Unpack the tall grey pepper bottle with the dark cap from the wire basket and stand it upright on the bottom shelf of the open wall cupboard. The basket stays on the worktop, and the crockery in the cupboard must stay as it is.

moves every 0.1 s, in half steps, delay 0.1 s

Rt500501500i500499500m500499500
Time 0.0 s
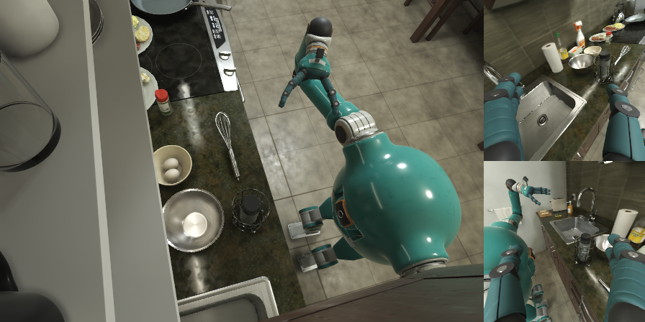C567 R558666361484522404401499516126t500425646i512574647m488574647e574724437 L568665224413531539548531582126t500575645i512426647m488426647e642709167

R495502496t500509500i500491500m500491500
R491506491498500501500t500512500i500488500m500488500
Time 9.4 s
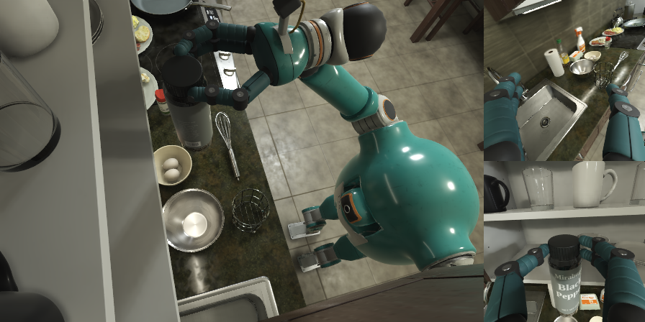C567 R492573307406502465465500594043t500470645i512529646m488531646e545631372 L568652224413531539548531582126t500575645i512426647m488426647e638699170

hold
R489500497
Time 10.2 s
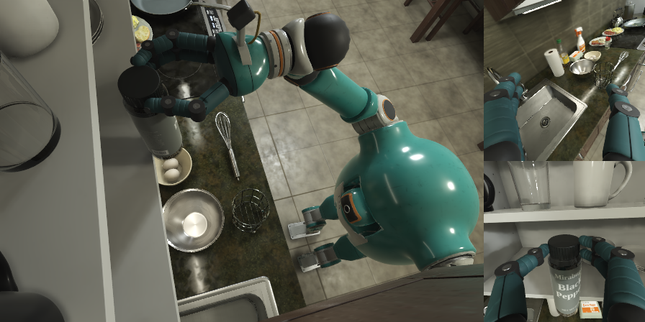C567 R477574302406502465465500594043t500470645i512529646m488531646e544632367 L568652224413531539548531582126t500575645i512426647m488426647e638699170

R433504481
R442506483
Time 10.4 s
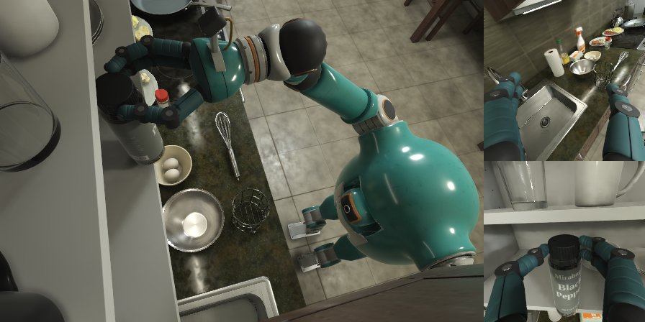C567 R469575300406502465465500594043t500470645i512529646m488531646e543633363 L568652224413531539548531582126t500575645i512426647m488426647e638699170

R451506485501500502500
R463506490
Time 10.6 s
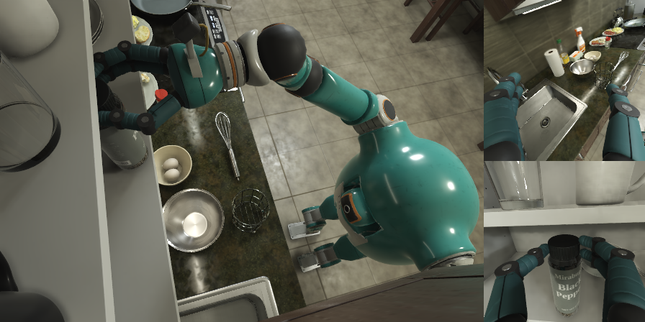C567 R463576298406502465465500594043t500470645i512529646m488531646e544632359 L568652224413531539548531582126t500575645i512426647m488426647e638699170

R474506493
R484506495
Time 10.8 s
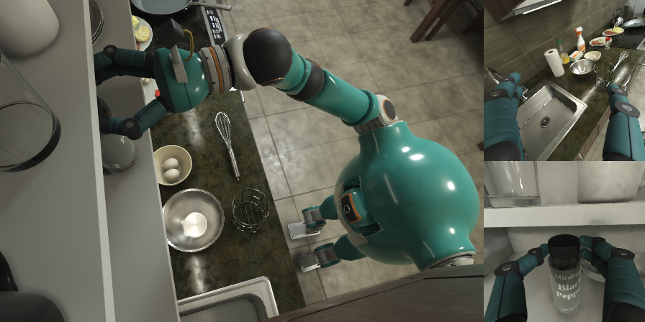C567 R459577297406502465465500594043t500470645i512529646m488531646e544632356 L568652224413531539548531582126t500575645i512426647m488426647e638699170

R491504496
R495502498
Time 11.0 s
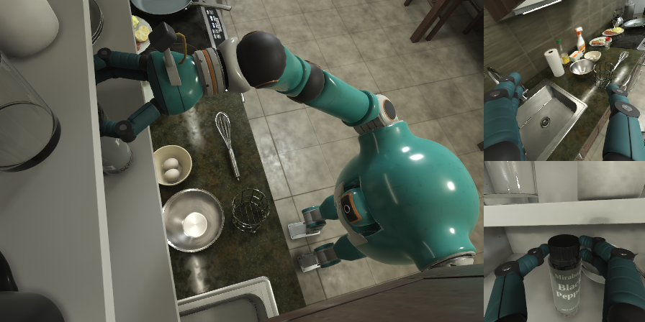C567 R458577296406502465465500594043t500470645i512529646m488531646e544632354 L568652224413531539548531582126t500575645i512426647m488426647e638699170

hold
hold
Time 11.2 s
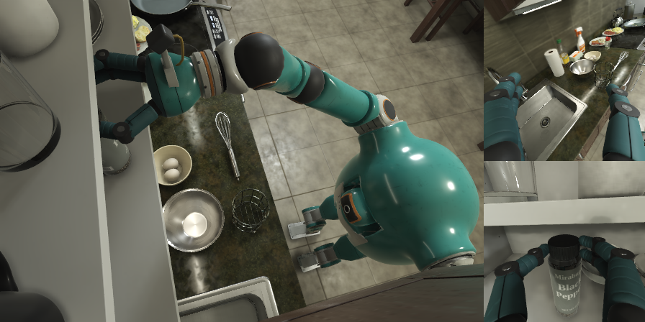C567 R457577296406502465465500594043t500470645i512529646m488531646e544632354 L568652224413531539548531582126t500575645i512426647m488426647e638699170

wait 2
R500504500
R500508500
R500508500
